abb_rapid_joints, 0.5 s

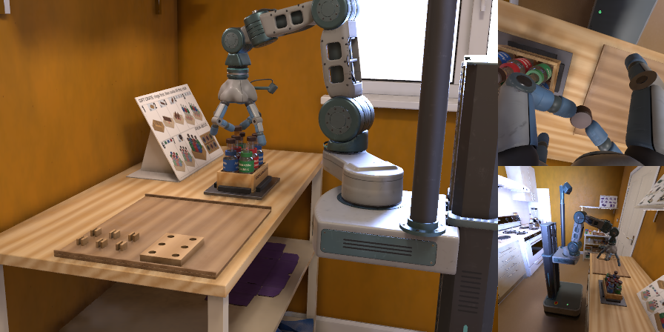R joints 58 -45 2 112 -1 66 -74, 459 -209 998, 0 1 -100, 47 89 1, 24, tips 0 -21 126, 97 0 156, 0 22 126, -97 0 156. Torso joints 570. Base. Camera -69 1365 1331, 29 -93 -25, -95 -30 1
MoveAbsJ [58.2,-45.1,1.7,112.3,-1.5,66.2,-74.0], vmax, fine, tool0;
g_MoveTo 23.9;
Set_thumb [0.0,-21.3,126.0];
Set_index [97.3,0.0,155.6];
Set_middle [0.0,21.7,126.0];
Set_ring [-97.4,0.0,155.6];
Set_torso [569.7];
Set_base [0.0,0.0,0.0];

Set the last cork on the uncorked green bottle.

MoveAbsJ [63.2,-37.0,11.6,101.6,-0.6,66.8,-87.8], vmax, fine, tool0;
g_MoveTo 9.3;
Set_thumb [0.0,-19.3,124.5];
Set_index [98.0,0.0,155.6];
Set_middle [0.0,17.5,123.0];
Set_ring [-97.3,0.0,155.7];
